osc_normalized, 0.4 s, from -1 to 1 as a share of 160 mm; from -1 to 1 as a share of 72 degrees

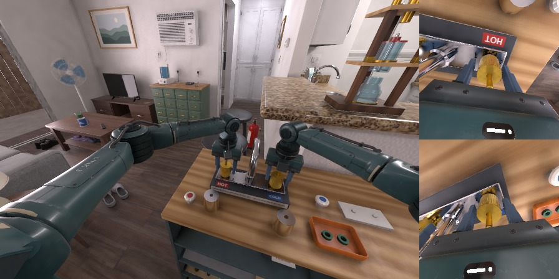R 580 -89 76, 0 1 -100, -15 -99 -1, 58. L 577 111 75, 0 0 -100, 1 100 0, 58. Base. Camera 115 28 497, 81 27 -51, 32 -95 0

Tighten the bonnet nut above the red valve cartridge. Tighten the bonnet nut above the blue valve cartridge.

[0.001, 0.000, 0.004, -0.006, -0.004, 0.695, -0.05, 0.002, -0.002, -0.003, 0.001, -0.001, 0.695, -0.05, 0.000, 0.000, 0.000]
